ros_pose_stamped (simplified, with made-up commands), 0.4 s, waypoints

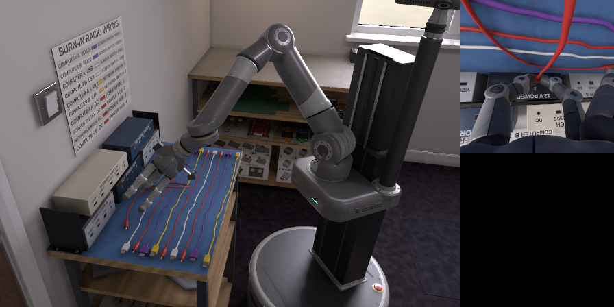R 681 -144 37, 66 -27 -70, 45 89 7, 4, tips 0 -15 175, 30 127 155, 0 12 177, -30 126 155. Base. Camera 811 856 756, -34 -78 -52, -92 38 3
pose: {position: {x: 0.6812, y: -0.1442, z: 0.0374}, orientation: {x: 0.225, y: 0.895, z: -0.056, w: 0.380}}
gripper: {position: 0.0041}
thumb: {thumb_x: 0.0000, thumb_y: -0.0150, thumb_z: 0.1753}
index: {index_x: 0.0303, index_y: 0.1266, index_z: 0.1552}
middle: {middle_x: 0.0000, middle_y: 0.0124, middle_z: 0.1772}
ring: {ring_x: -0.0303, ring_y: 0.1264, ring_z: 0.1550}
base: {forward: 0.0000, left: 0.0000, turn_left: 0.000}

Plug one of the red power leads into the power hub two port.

pose: {position: {x: 0.6920, y: -0.1501, z: 0.0362}, orientation: {x: 0.228, y: 0.890, z: -0.062, w: 0.390}}
gripper: {position: 0.0000}
thumb: {thumb_x: 0.0000, thumb_y: 0.0195, thumb_z: 0.1543}
index: {index_x: 0.0303, index_y: 0.1283, index_z: 0.1534}
middle: {middle_x: 0.0000, middle_y: -0.0376, middle_z: 0.1405}
base: {forward: 0.0003, left: 0.0000, turn_left: 0.000}
